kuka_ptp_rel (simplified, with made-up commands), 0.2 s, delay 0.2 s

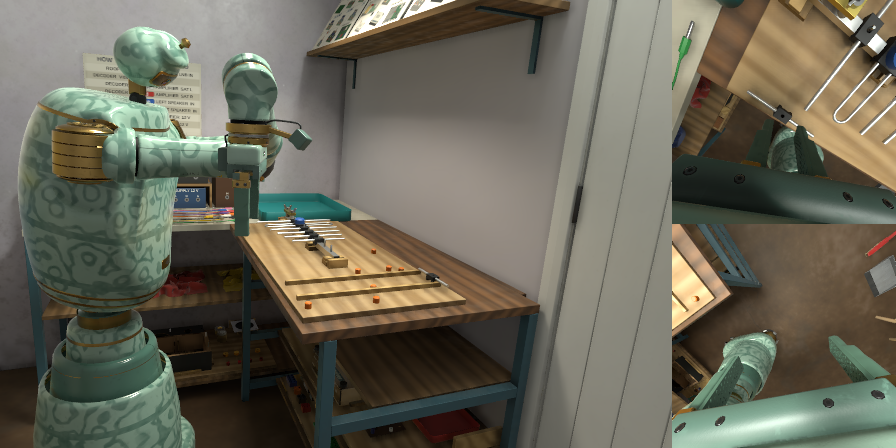R joints 98 -24 60 114 9 161 17, 412 -390 271, 0 0 -100, 0 -100 0, 110. L joints 128 113 -110 120 126 -123 90, 296 529 129, 0 0 -100, 64 -77 0, 28. Torso joints 250. Base. Camera 510 -1118 440, 6 97 -23, 100 -5 6

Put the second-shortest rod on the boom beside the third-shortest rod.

L: PTP_REL {A1 -3.30, A2 0.83, A3 0.66, A4 0.29, A5 -3.06, A6 4.45, A7 11.69}
L: GRIP(35.9)
